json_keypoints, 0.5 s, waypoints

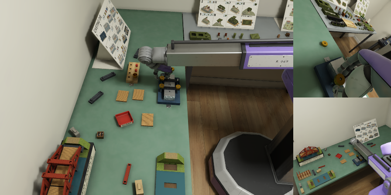R 723 -143 77, 0 0 -100, -87 -50 0, 32, tips 14 23 121, 24 69 123, 6 70 122, -8 29 70, -17 31 61. Base. Camera 758 807 975, 3 -66 -75, -100 -7 2
{"arm": {"points": [723.7, -142.5, 197.2, 745.9, -130.1, 77.1, 701.0, -155.9, 77.3], "thumb": [14.0, 22.8, 121.2], "index": [23.9, 69.0, 122.7], "middle": [6.2, 70.3, 122.0], "ring": [-7.8, 28.7, 70.3], "little": [-16.8, 30.6, 60.7]}, "base": [0.0, 0.0, 0.000]}

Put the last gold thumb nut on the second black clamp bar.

{"arm": {"points": [722.3, -147.5, 216.9, 744.5, -131.1, 96.8, 699.4, -165.1, 97.0], "thumb": [15.0, 21.8, 122.2], "index": [23.6, 72.1, 122.7], "middle": [6.1, 72.4, 122.8], "ring": [-8.3, 30.6, 76.8], "little": [-17.4, 32.0, 69.7]}, "base": [-0.1, 0.0, 0.000]}
